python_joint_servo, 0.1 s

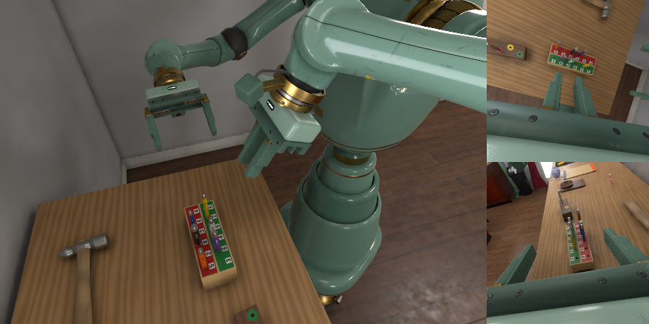R joints 62 3 -47 70 -108 74 -72, 529 138 211, -5 92 -38, 100 5 -2, 105. L joints -35 106 54 127 -118 86 -146, 448 326 283, 46 -5 -88, 10 -99 11, 19. Torso joints 359. Camera 540 654 620, -17 -69 -70, -96 28 -4
right.servo_j([1.075, 0.056, -0.816, 1.228, -1.888, 1.286, -1.263])
right.gripper.move(0.105)
left.servo_j([-0.619, 1.847, 0.949, 2.218, -2.058, 1.494, -2.543])
left.gripper.move(0.019)
torso.move(0.359)

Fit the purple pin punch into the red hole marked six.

right.servo_j([1.096, 0.026, -0.829, 1.185, -1.898, 1.273, -1.276])
left.servo_j([-0.642, 1.916, 0.963, 2.211, -2.115, 1.503, -2.572])
